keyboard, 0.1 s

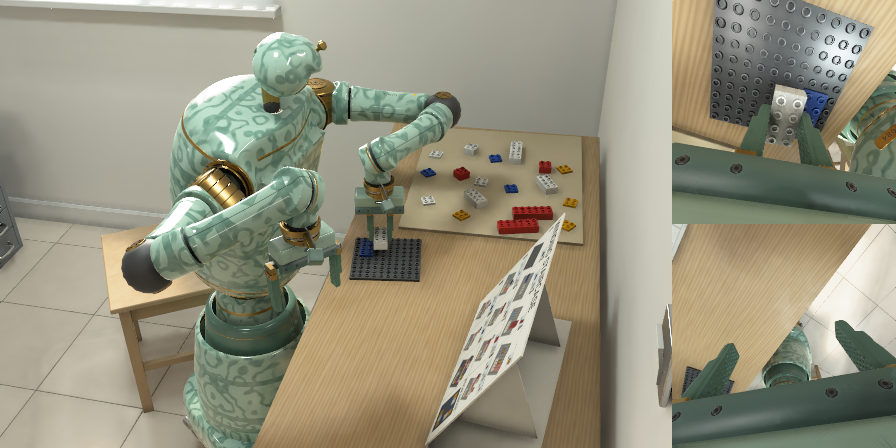R -97 910 1151, 1 100 0, -85 1 -53, 110. L 51 1092 1582, 1 100 1, -100 1 6, 31. Base. Camera 1144, -3 56 83, 100 5 0

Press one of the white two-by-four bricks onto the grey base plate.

L> a11 f1 s17 e1 x11
